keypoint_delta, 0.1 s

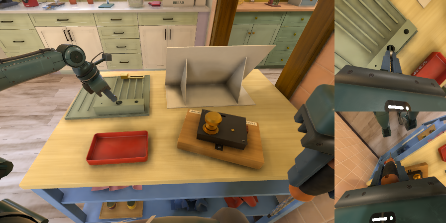R 190 203 92, 0 100 -1, -93 1 37, 33. L -215 385 509, 33 92 23, 56 1 -83, 5. Base. Head 19 42. Camera 469, 0 67 74, 100 0 0

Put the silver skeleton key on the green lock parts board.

R500500500469500512531499488 L491511493511492513516492506 B500500500 E499500
